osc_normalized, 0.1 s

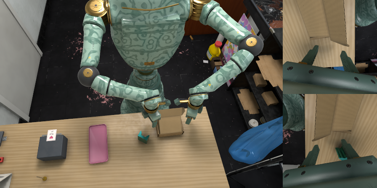R 460 -31 92, 11 1 -99, 91 39 10, 65. L 463 179 94, 11 -1 -99, -91 41 -10, 65. Base. Camera 835 -124 1046, -49 6 -87, 11 99 0

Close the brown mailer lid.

[0.028, 0.045, 0.004, -0.011, 0.011, 0.112, -0.18, 0.020, -0.048, -0.003, 0.009, 0.012, -0.098, -0.18, 0.000, 0.000, 0.000]
